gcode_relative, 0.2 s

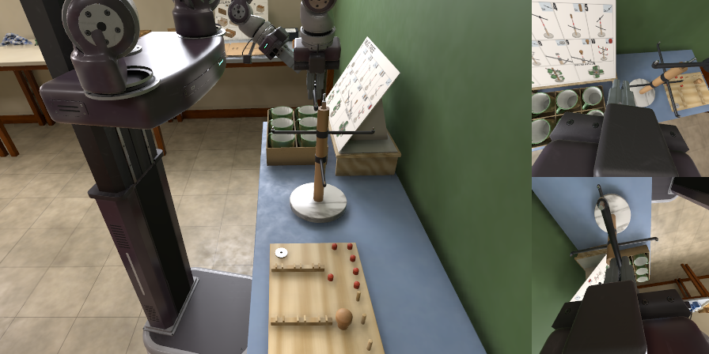R 379 59 384, -3 24 -97, -99 -14 0, 8. L 311 286 369, 77 -9 -63, -11 -99 1, 4. Base. Camera 446 -699 686, -20 79 -58, 97 22 -4

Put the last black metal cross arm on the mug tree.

T1 G91 G1 X18.3 Y8.2 Z-4.2 A0.0 B-1.5 C0.5 S0.0
T2 G91 G1 X-0.4 Y0.1 Z0.1 A0.0 B0.0 C0.0 S7.0
